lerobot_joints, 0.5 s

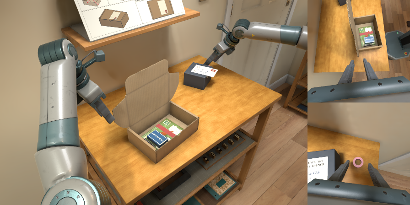R joints 108 63 -108 79 -94 59 -157, 760 -568 53, 53 -5 -85, -8 -100 0, 74. L joints 97 26 -66 64 100 -105 -51, 721 157 181, -2 -34 -94, -100 8 0, 36. Torso joints 531. Base. Camera 224 455 668, 54 -57 -62, -74 -67 -3
{"right_j1.pos": 107.8, "right_j2.pos": 63.1, "right_j3.pos": -108.2, "right_j4.pos": 78.9, "right_j5.pos": -93.8, "right_j6.pos": 59.2, "right_j7.pos": -157.5, "right_grip.pos": 58, "left_j1.pos": 96.8, "left_j2.pos": 26.5, "left_j3.pos": -65.6, "left_j4.pos": 64.3, "left_j5.pos": 100.3, "left_j6.pos": -105.0, "left_j7.pos": -50.9, "left_grip.pos": 28, "t1.pos": 530.7, "forward.pos": 0.0, "left.pos": 0.0, "turn_left.pos": 0.0}

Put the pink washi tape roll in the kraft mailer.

{"right_j1.pos": 103.9, "right_j2.pos": 61.5, "right_j3.pos": -108.3, "right_j4.pos": 76.4, "right_j5.pos": -94.2, "right_j6.pos": 55.4, "right_j7.pos": -157.7, "right_grip.pos": 58, "left_j1.pos": 96.8, "left_j2.pos": 26.5, "left_j3.pos": -65.6, "left_j4.pos": 64.3, "left_j5.pos": 100.3, "left_j6.pos": -105.0, "left_j7.pos": -51.0, "left_grip.pos": 28, "t1.pos": 530.7, "forward.pos": 0.0, "left.pos": 0.0, "turn_left.pos": 0.0}
